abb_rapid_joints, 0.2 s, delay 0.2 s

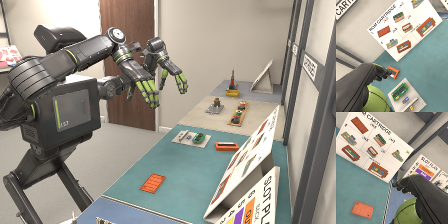R joints 119 9 -75 94 -97 104 -97, 427 48 305, 0 0 -100, 100 0 0, 96, tips 15 -12 123, 21 106 124, 4 106 125, -13 107 122, -28 104 102. L joints 2 94 43 123 97 -96 36, 341 369 268, 0 0 -100, -100 0 0, 96, tips 15 12 123, 21 -106 124, 4 -106 125, -13 -107 122, -28 -104 102. Torso joints 320. Base. Camera 933 -566 538, -52 79 -33, 84 55 1
T_ROB_R: MoveAbsJ [119.1,9.0,-75.4,93.7,-97.1,103.7,-97.2], vmax, fine, tool0;
T_ROB_R: g_MoveTo 96.0;
T_ROB_R: Set_thumb [14.9,-12.0,123.1];
T_ROB_R: Set_index [21.1,105.6,124.2];
T_ROB_R: Set_middle [3.9,106.3,125.3];
T_ROB_R: Set_ring [-12.6,106.7,121.6];
T_ROB_R: Set_little [-28.2,104.3,102.2];
T_ROB_L: MoveAbsJ [2.4,93.5,43.4,123.1,97.2,-95.7,35.6], vmax, fine, tool0;
T_ROB_L: g_MoveTo 96.0;
T_ROB_L: Set_thumb [15.0,12.0,123.1];
T_ROB_L: Set_index [21.1,-105.6,124.2];
T_ROB_L: Set_middle [4.0,-106.2,125.3];
T_ROB_L: Set_ring [-12.6,-106.9,121.5];
T_ROB_L: Set_little [-28.2,-104.4,102.2];
Set_torso [319.7];
Set_base [0.0,0.0,0.0];

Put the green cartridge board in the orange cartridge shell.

T_ROB_R: MoveAbsJ [119.4,9.2,-75.2,94.3,-96.9,103.9,-96.7], vmax, fine, tool0;
T_ROB_L: MoveAbsJ [2.8,93.2,43.8,123.5,97.4,-96.4,35.9], vmax, fine, tool0;
Set_base [25.6,3.1,0.0];
